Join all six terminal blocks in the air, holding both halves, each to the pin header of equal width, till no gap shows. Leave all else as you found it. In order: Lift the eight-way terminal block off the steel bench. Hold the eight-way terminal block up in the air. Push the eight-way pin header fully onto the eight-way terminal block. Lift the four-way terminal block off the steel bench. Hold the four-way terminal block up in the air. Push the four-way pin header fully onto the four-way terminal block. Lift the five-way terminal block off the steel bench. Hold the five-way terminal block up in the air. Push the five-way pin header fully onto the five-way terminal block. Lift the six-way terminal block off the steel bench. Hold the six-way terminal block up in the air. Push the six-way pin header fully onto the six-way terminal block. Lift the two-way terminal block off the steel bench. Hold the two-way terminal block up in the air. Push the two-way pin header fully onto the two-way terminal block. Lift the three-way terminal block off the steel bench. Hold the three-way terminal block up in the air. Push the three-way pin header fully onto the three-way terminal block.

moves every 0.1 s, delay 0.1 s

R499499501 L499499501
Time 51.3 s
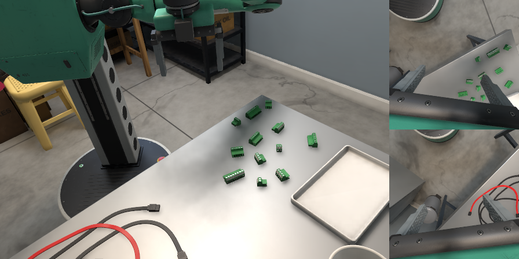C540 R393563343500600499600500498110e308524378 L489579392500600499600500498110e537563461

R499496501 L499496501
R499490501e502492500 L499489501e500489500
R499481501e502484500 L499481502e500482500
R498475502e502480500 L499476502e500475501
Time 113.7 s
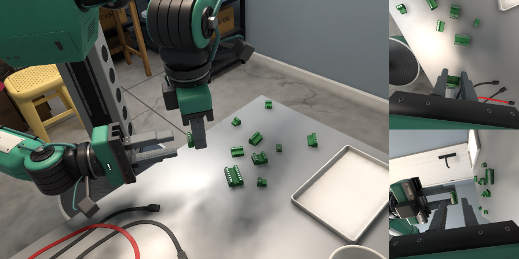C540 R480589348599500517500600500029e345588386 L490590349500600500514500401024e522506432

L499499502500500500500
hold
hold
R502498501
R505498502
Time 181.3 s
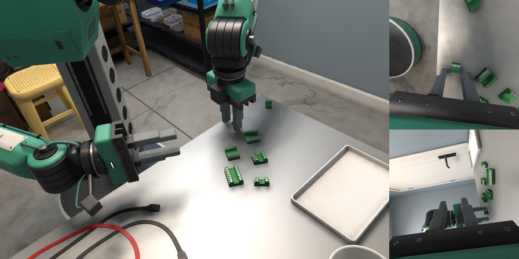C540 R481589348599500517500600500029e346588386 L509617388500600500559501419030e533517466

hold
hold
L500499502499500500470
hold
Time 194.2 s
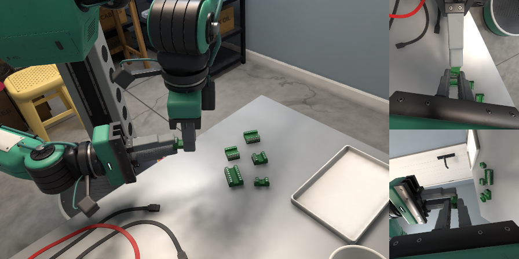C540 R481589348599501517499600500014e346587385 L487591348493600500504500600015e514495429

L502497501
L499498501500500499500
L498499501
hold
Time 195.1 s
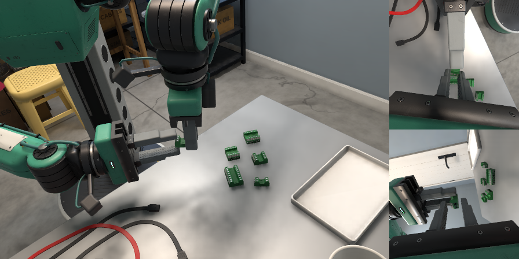C540 R481589348599500517500600500029e346587385 L488590348495600500504500600015e513495429

L501499501
L508499500
L518501500
L534507499
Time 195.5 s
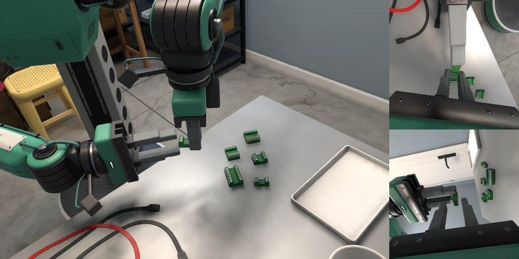C540 R481589348599500517500600500029e346587385 L492591347495600500504500600015e515496430

L549513498500500499500e512516503
L556519498500500498500
L556523498500500497500
L555527498500500497500
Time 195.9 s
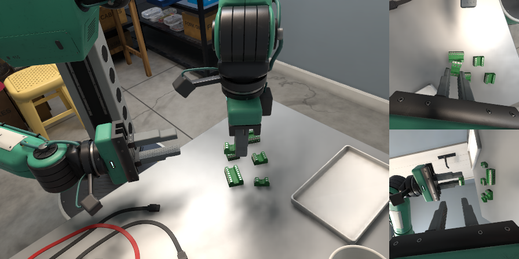C540 R481589348599500517500600500029e346587385 L516599347497600500504500600015e521505431

L550529499499500497500
L536530499
L521529500
L508522500
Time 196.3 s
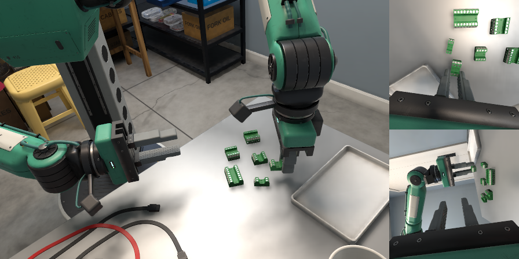C540 R481589348599500517500600500029e346587385 L533613346499600500504500600015e524514429

L501514501500500499500
hold
hold
L499501502
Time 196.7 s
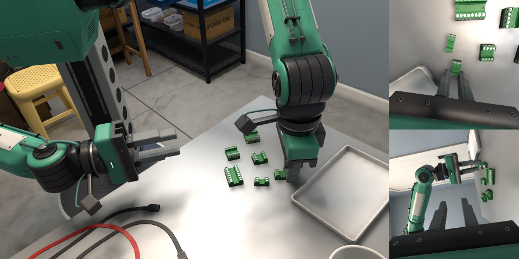C540 R481589348599500517500600500029e346587385 L533617346500600500504500600015e524516427

hold
hold
hold
L499499501500500500500
hold
hold
hold
L499498501
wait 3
L499498502500500500511
hold
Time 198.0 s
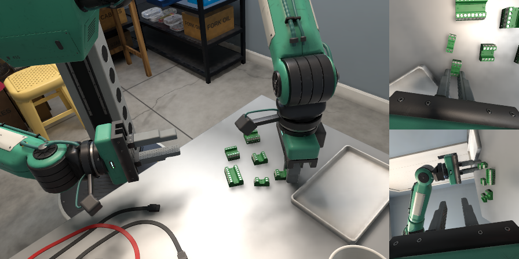C540 R481589348599500517500600500029e346587385 L533617346500600500504500600018e524516428

L499499501
R499499501
L499496501
L499488501
L498478502
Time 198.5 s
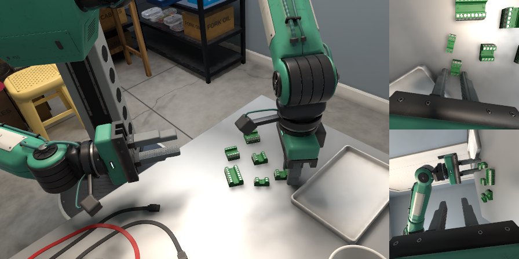C540 R481589348599500517500600500029e346587385 L533616346500600500504500600026e524515428

L498462501
L499452501
L499453501
L499461501
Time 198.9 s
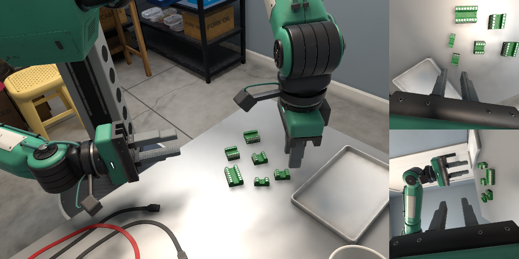C540 R481589348599500517500600500029e346587385 L533599346500600500504500600026e524509434

L500473501
L500484501
L499493501
L498497501
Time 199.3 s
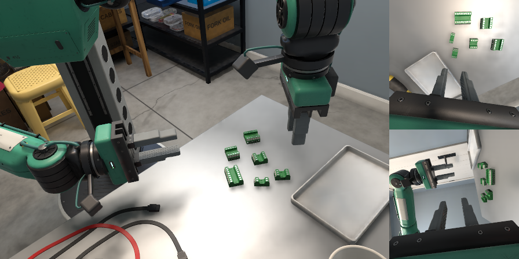C540 R481589348599500517500600500029e346587385 L533589346500600500504500600026e523506435

hold
hold
hold
hold
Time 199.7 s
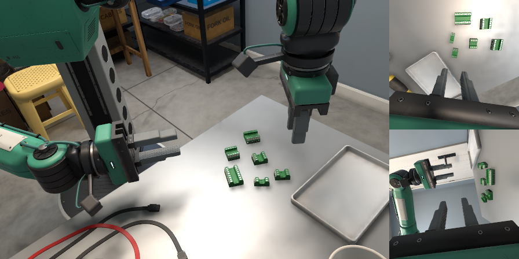C540 R481589348599500517500600500029e346587385 L533589346500600500504500600026e523506435

hold
hold
hold
hold
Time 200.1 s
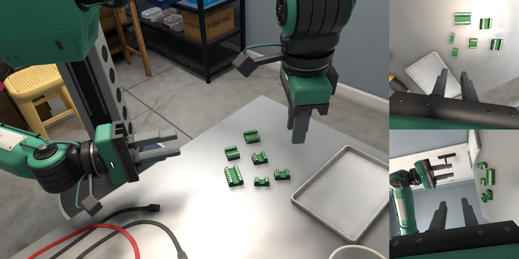C540 R481589348599500517500600500029e346587385 L533589346500600500504500600026e523506435

hold
hold
hold
hold
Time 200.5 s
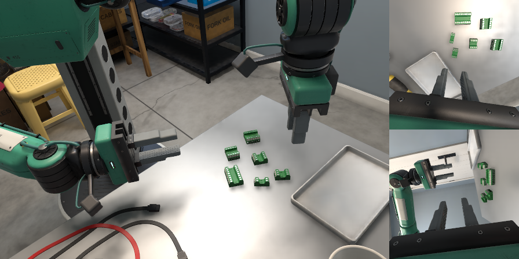C540 R481589348599500517500600500029e346587385 L533589346500600500504500600026e523506435

done
